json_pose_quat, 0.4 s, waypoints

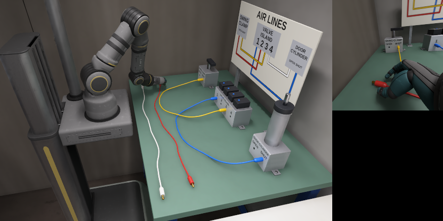R 369 304 23, 18 74 -65, 97 -24 0, 18, tips 13 18 104, 13 60 105, 6 36 62. Base. Camera 154 -848 655, 17 80 -58, 98 -21 0
{"arm": {"position": [0.369, 0.304, 0.023], "rotation": [0.260, -0.715, -0.559, -0.332], "gripper": 0.018, "thumb": [0.013, 0.018, 0.104], "index": [0.013, 0.060, 0.105], "middle": [0.006, 0.036, 0.062]}, "base": [0.000, 0.000, 0.000]}

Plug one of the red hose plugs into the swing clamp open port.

{"arm": {"position": [0.371, 0.312, 0.009], "rotation": [0.263, -0.711, -0.561, -0.334], "thumb": [0.013, 0.018, 0.105]}}
